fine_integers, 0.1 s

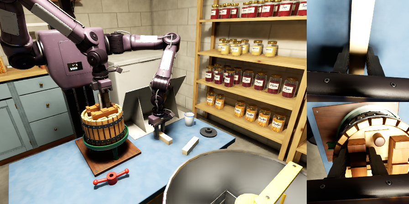R 292 30 242, 0 0 -100, 100 -1 0, 36. L 392 262 22, 0 0 -100, 4 -100 0, 27. Base. Camera 1048 -224 584, -75 52 -41, 59 81 -5
29230,3000,24221,22282,22136,-2,3601,39157,26249,2232,31402,635,2,2707,0,0,0

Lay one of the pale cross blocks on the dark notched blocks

29169,3007,25464,22291,22138,4,3601,39158,26254,2237,31409,638,8,0,0,-6,-3
